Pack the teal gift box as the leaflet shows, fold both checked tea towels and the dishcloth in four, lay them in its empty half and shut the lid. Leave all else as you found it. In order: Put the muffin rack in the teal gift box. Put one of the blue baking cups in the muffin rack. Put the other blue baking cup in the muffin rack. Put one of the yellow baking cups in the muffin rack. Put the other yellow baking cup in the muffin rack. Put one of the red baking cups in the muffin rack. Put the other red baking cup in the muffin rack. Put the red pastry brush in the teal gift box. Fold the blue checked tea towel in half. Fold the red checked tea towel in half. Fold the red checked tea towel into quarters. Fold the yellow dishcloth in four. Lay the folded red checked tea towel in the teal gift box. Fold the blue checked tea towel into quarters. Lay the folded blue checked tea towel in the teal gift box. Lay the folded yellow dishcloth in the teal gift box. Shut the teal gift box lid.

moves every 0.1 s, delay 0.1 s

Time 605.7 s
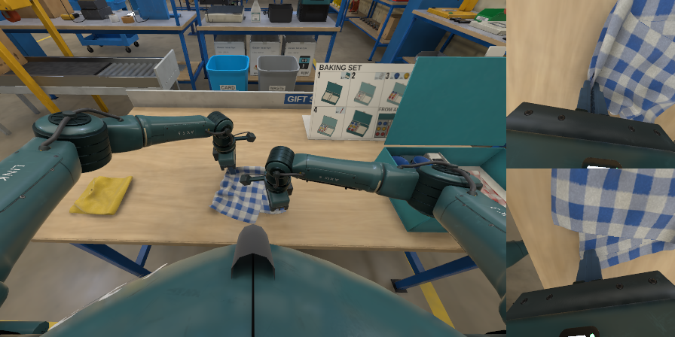C549 R514641324500600500483499598000e584576298 L479638360509599506506505400003e424556307 E500549

R501495499 L500500501500500500512
R501486499 L500500501500500500518
R501478500 L500500501
R502476500500499499510 L500499502
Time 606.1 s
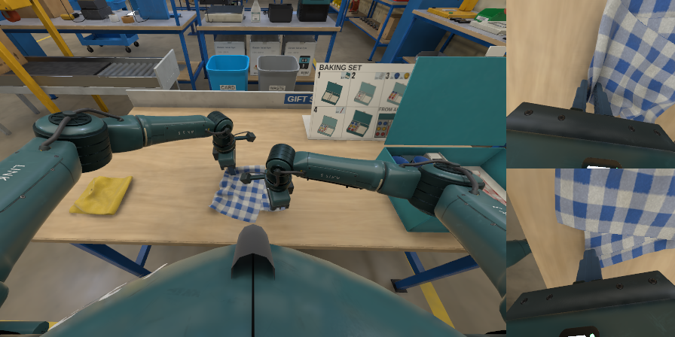C549 R514639324500600500482500598000e584575299 L479638360509599506506505400017e425556307 E500549

R505478500499499499508 L500499503
R510482501499499500512 L499497503
R519485502500498500500 L499484504500502501500
R526487502500497500509 L499471505500504502505
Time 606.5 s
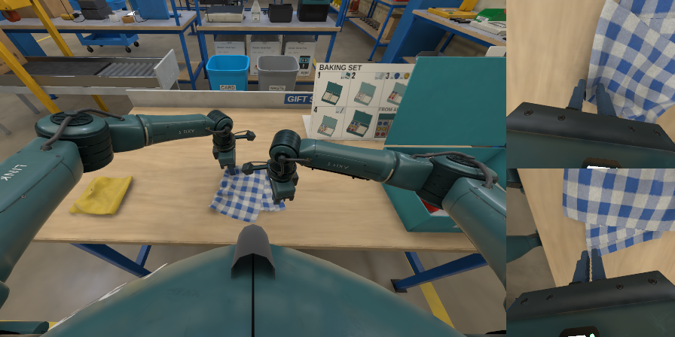C549 R516629324500600499481501598008e587571299 L478638361508599506506505400021e425556307 E500549

R530489501500498500500 L500472504500508502500
R531491501500498500507 L500481500500512502505
R530494502500498500500 L501487498499515502500
R528496502500497500507 L502489497499517502503
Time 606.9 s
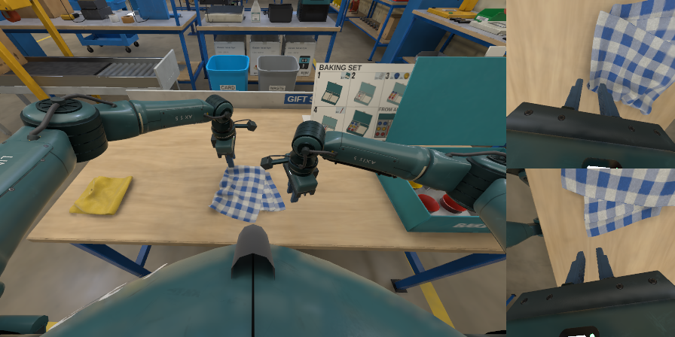C549 R530624325500600500477500597024e600567294 L478626363506600505492505400029e425550308 E500549

R528497501500497500500e518490488 L504491495500518502500
R528497501500497499507 L504492494500517502500
R528497501 L504492494499517502500
R527498501500498500506 L504493493499517502505
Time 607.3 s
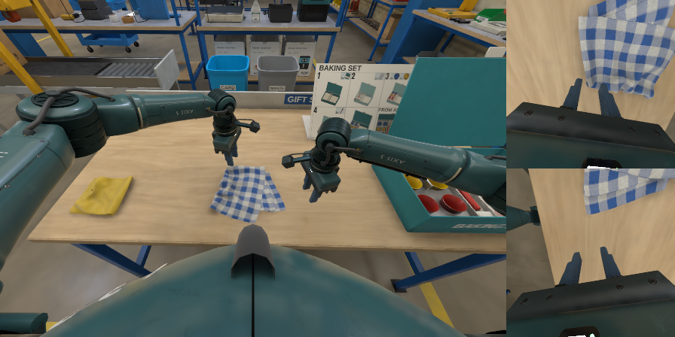C549 R541623326501600500473500596038e606564289 L479623361504600503469504405032e425549308 E500549

R528498502500497500500 L505495493500517502500
R528499501500497500503 L505497493500517502503
R528499501500498500500 L505498493499517501500
R527500501 L505498493499517501500
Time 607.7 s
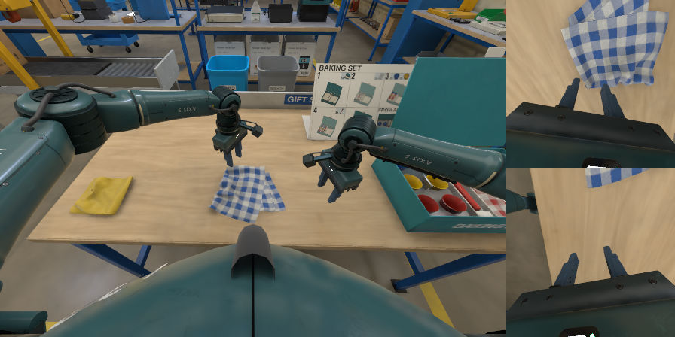C549 R553622326500600500470500595047e614561283 L481621358501600501445502416040e426547309 E500549

R521500501500499500500 L505499493500517501500
R515500501 L506500493500517501500
R508500501 L506500494500517500500
L507500493500517500503
